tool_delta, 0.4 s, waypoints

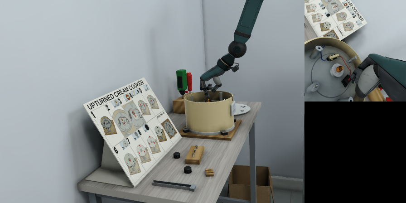R 221 353 1396, -6 99 13, -98 -8 19, 0, tips 21 44 80, 17 50 125, 6 44 75. Base. Camera 499, -2 25 97, 100 10 0

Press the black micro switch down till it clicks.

R547516481499508499500t500500500i500498500m500500500 B500500500
